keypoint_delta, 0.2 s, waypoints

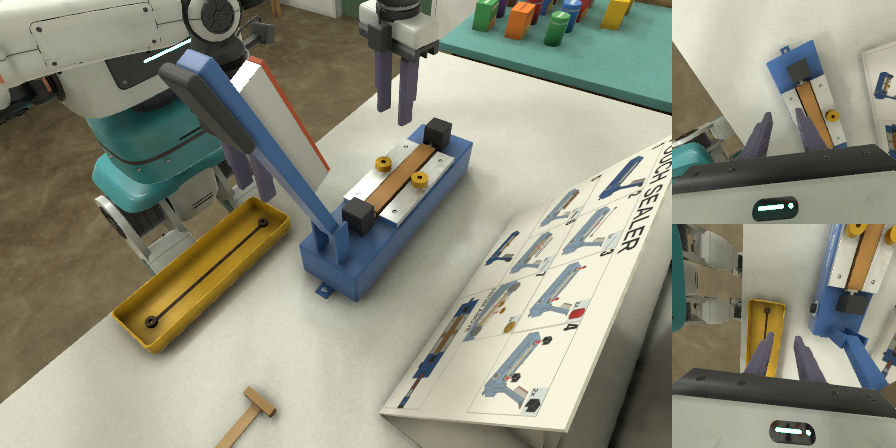R -149 431 463, 0 100 0, 79 0 -61, 38. L 73 428 633, 1 100 0, 59 0 -81, 44. Camera 1385, -5 75 66, 100 6 0

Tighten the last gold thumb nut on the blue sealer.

R500500500 L516487548507500508492499495
